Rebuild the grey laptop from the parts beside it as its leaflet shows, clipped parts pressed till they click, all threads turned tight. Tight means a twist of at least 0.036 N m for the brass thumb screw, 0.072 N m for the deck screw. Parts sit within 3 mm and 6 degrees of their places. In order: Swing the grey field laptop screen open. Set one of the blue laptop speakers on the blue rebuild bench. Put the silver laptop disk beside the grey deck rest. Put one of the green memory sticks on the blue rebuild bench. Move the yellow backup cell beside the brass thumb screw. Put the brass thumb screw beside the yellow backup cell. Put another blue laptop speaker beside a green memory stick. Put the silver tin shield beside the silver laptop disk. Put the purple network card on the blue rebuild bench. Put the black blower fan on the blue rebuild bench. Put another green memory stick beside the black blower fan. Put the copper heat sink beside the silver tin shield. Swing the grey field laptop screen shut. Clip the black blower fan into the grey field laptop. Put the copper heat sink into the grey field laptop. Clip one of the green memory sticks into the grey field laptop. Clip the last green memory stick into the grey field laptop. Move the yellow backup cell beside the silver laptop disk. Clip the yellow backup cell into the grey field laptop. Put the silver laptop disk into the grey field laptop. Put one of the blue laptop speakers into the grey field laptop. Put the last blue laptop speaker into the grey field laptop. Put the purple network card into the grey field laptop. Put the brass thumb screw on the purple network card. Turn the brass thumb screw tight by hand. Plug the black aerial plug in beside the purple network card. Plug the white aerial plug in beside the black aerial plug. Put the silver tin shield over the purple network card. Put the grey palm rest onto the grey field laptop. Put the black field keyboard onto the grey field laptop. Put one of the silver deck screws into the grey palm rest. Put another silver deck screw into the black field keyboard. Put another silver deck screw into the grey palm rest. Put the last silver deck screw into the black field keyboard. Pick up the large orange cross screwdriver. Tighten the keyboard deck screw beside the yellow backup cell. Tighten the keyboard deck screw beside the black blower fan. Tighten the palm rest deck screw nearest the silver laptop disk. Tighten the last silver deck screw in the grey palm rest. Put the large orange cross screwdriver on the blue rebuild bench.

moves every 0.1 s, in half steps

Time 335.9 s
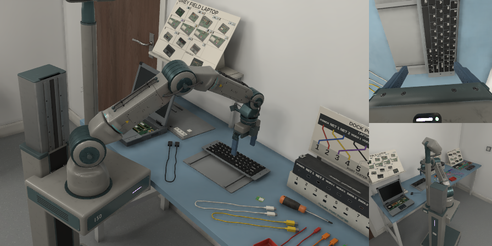C529 R586724608500600500573500568109e512634572

R596548460
R578552468
R549556482
R524554490
R508542498
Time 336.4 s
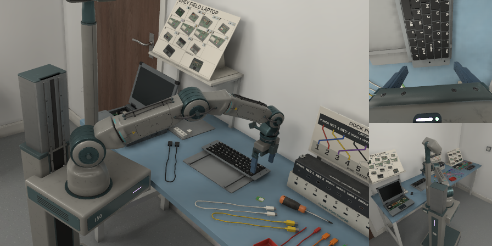C529 R603738600500600500573500568109e524655571

R502526501
R499514502
hold
hold
hold
hold
